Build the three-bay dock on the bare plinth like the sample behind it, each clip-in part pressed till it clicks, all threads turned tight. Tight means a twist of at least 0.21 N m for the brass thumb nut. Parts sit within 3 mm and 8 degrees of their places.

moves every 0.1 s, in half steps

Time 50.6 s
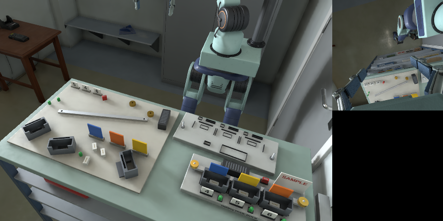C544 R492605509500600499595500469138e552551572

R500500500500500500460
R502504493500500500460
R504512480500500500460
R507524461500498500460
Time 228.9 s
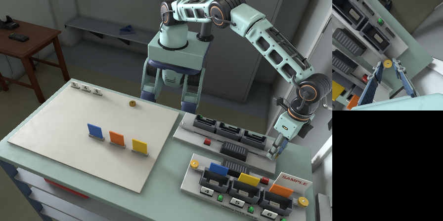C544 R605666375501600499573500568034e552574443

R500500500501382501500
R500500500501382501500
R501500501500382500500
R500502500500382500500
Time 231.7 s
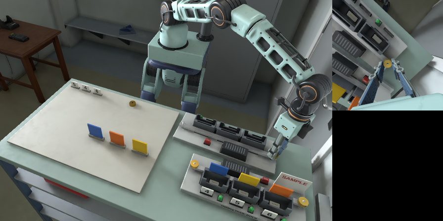C544 R605667375501600500588499547027e554574443

R497500500499614501500
R499500499499614501500
R499500499499616501500
R500500500499614501500
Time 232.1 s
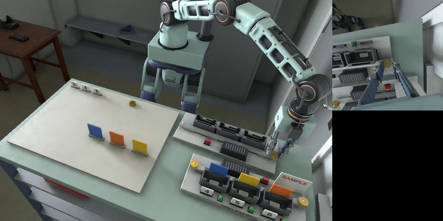C544 R605667375501600499593499464027e557574446

R499500499499614501500e511500506
R499500499500614500500
R499500499500614500500
R499500499500614500500
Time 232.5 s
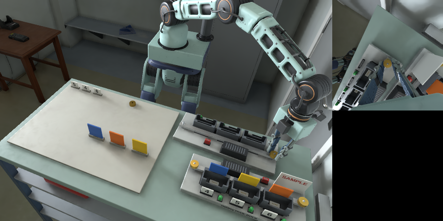C544 R605667375501600499534499406027e559573447

R499500499499614501500
R499500499499612501500
R499500499500600500500
R499500499500584500500
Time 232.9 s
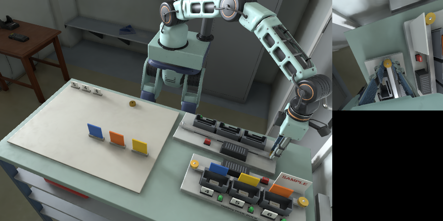C544 R605667375501600499455500411027e563574449

R499500499500548500500
R499500499500516500500
hold
hold
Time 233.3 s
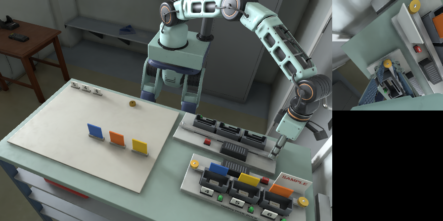C544 R605667375501600499437500423027e564574450

R499500499500472500510
R499500499501442501507
R499500499501414501500
R501502501500394500500
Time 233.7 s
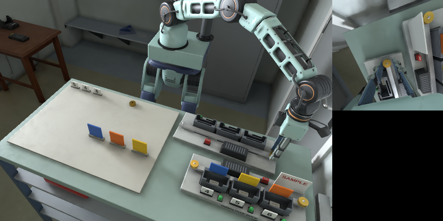C544 R605667375500600500470500405034e562574449

R501500501500384500500
R500500500500382500500
R501500501500380500500
R500500500500382500500
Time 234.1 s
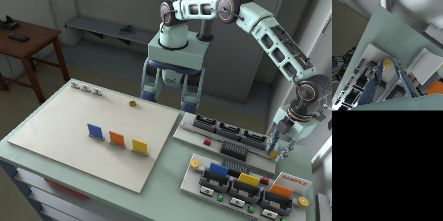C544 R605667375500600499554499416034e559573447

R500500500500384500500
R500500500501384501500
R501500501501382501500
R500500500503382500500
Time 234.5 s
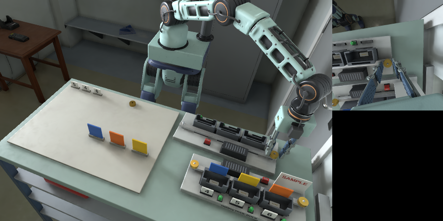C544 R605667375500600499599500487034e556574445

R500500500501382499500
R500500500500382500500
R501500501500382500500
R500500500500382500500
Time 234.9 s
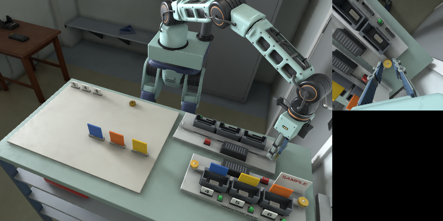C544 R605667375501600499573500568034e553575443

R499500499500382500500
R500500500500382500500
R501500501501382501500
R500500500501384501500
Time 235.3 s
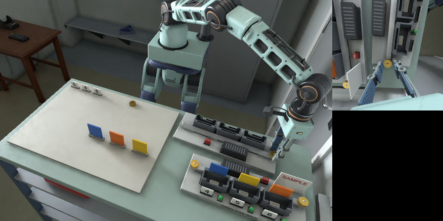C544 R605667375500600499494501600034e550576441

R500502500500382500500
R500500500500382500500
R500500500500382500500
R500500500500384500500e482510489
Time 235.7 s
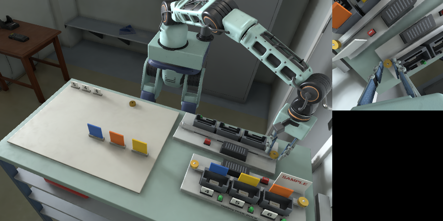C544 R605667375500600499419501559034e547578439

R501502501500384500500
R500500500500386500500
R500498500500404500500
R500500500500434500486
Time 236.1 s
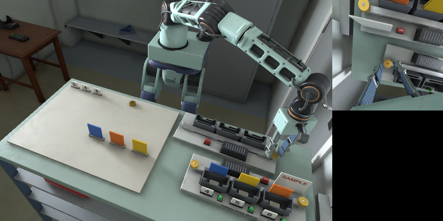C544 R605667375501600499402500482034e544580437

R500502500500494500500
R500502500500552500500
R500500500500590500500
R500500500500608500500
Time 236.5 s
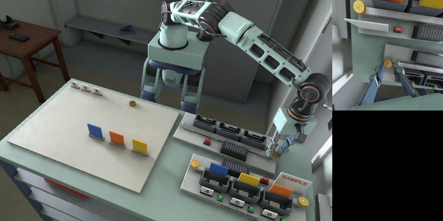C544 R605667375501600499400501507027e545579438

R500500500500614500500
R500500500500614500490
R500500500500616500500
R500500500500616500500
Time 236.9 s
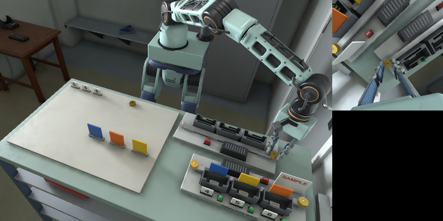C544 R605667375501600500440501580027e548577439

R500500500500616500500
R500500500500614500500e505494506
R500500500499614501500
R500500500499616501500
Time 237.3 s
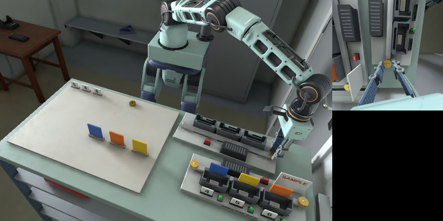C544 R605667375501600500521500598027e550576441

R500500500499616501500
R499500499499616501500
R499500499499614501500
R499500499499616501500
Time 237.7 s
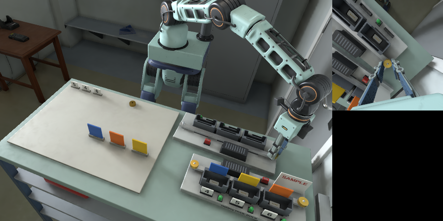C544 R605667375501600500588499548027e553575443

R500500500499616501500
R500500500499616501500
R500500500499614501500
R499500499499614501500
